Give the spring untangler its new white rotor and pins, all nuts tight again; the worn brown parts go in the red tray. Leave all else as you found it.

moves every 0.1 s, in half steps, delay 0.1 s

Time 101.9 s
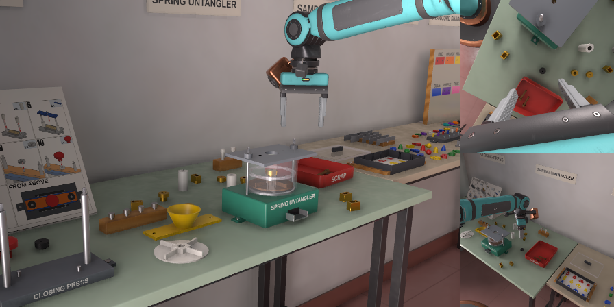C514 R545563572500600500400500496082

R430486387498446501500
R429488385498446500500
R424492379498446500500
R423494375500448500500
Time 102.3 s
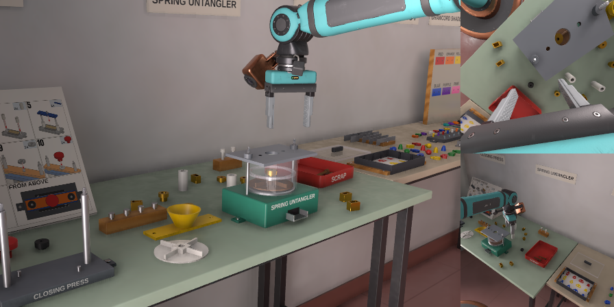C514 R536561557500600500404500471082

R420496370500450502500
R422500370500456502500
R430508385498464501500
R445520407498472501500
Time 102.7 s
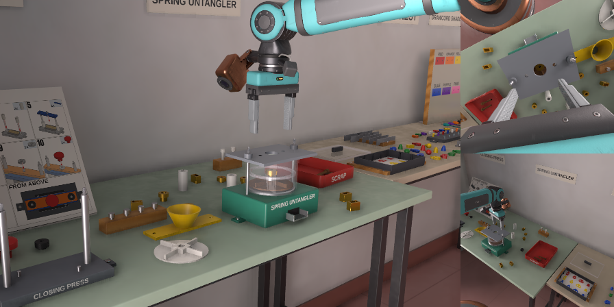C514 R523560537500600501417501444082

R464540439
R482556466
R493560486
R499556496
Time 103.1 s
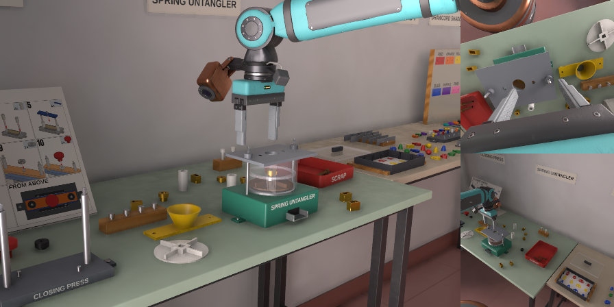C514 R516564526500600500424500435082

R500538498
R502522499500500500500
hold
hold
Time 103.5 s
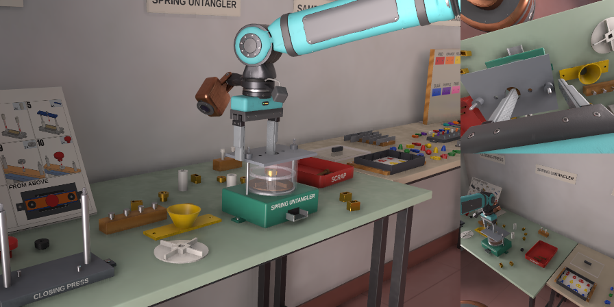C514 R515572525500600500425500434082

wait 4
R502496500
hold
hold
R502498500500500500478
hold
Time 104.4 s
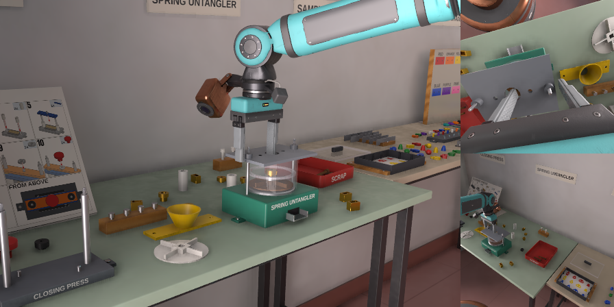C514 R515572525500600500425500434082

hold
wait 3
R502478500500500500490
R502458500
R502438499
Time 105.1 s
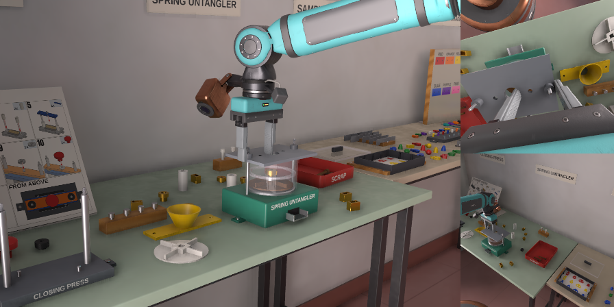C514 R515572525500600500425500434067

R500432502500498500500
R482448514500486500500
R460466529500470500500
R427486549500442500500
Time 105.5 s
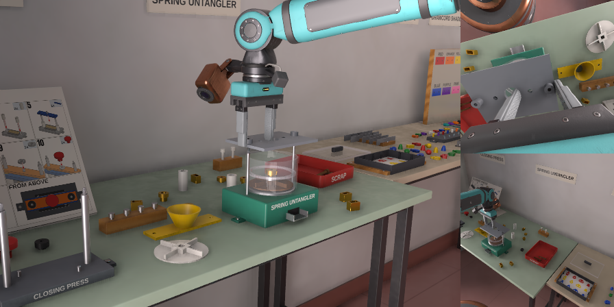C514 R515565525500600500425500434067

R403498566500418500500
R387504576502392500500
R382508581502376500500
R384510580502366500500
